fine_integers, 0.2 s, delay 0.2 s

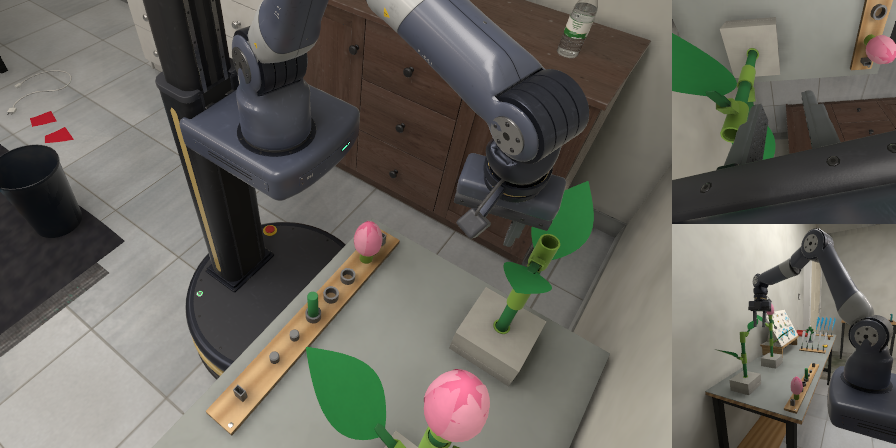R 561 -112 344, -2 21 -98, -97 -23 -2, 36. Base. Camera 641 -575 850, -38 52 -77, 79 61 2
56139,-11245,34406,-23383,18529,2253,3577,0,0,0

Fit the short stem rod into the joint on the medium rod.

50979,-13593,30386,-26062,15093,1800,3577,3,-7,2
